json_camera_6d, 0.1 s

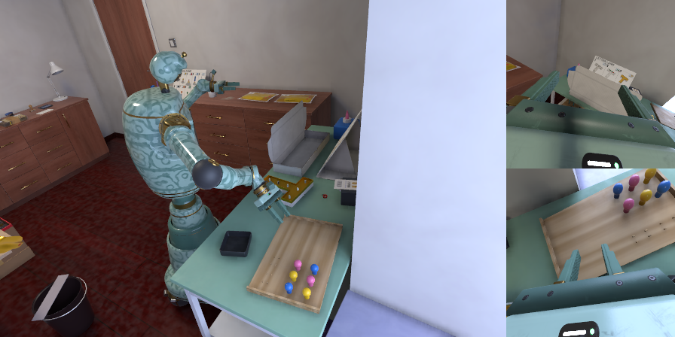R 119 191 1163, 62 78 -2, -62 47 -63, 40. L -106 -498 1783, 99 3 -16, -15 47 -87, 110. Base. Camera 882, -13 -85 -52
{"right": {"position": [0.119, 0.191, 1.163], "rotation": [0.483, -0.401, -0.778, -0.619, 0.473, -0.627], "gripper": 0.040}, "left": {"position": [-0.106, -0.498, 1.783], "rotation": [-0.046, -0.884, -0.465, -0.151, 0.466, -0.872], "gripper": 0.110}, "base": [0.000, 0.000, 0.000]}

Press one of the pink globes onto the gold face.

{"right": {"position": [0.115, 0.221, 1.117], "rotation": [0.471, -0.418, -0.776, -0.619, 0.470, -0.629], "gripper": 0.040}, "left": {"position": [-0.106, -0.498, 1.783], "rotation": [-0.046, -0.884, -0.465, -0.151, 0.466, -0.872], "gripper": 0.110}, "base": [0.000, 0.000, 0.000]}
